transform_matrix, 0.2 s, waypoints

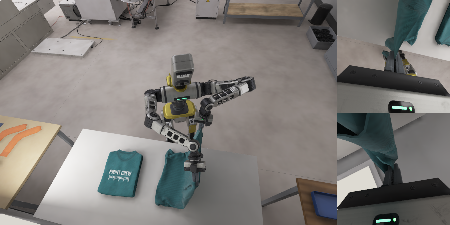R 690 -29 396, 80 -9 -59, 30 92 26, 3. L 354 81 397, 17 -14 -98, -31 -95 8, 3. Base. Camera 913 -149 1391, -59 3 -81, 14 99 -6
right matrix: -0.523 0.295 0.799 0.690 0.385 0.919 -0.087 -0.029 -0.760 0.262 -0.595 0.396; gripper: 0.003
left matrix: 0.937 -0.306 0.168 0.354 -0.285 -0.948 -0.140 0.081 0.203 0.084 -0.976 0.397; gripper: 0.003
base: 0.000 0.000 0.000

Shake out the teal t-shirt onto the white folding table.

right matrix: -0.513 0.319 0.797 0.687 0.399 0.911 -0.108 -0.049 -0.760 0.262 -0.595 0.397; gripper: 0.001
left matrix: 0.927 -0.332 0.173 0.354 -0.309 -0.940 -0.145 0.070 0.211 0.081 -0.974 0.398; gripper: 0.000
base: 0.002 0.000 0.030
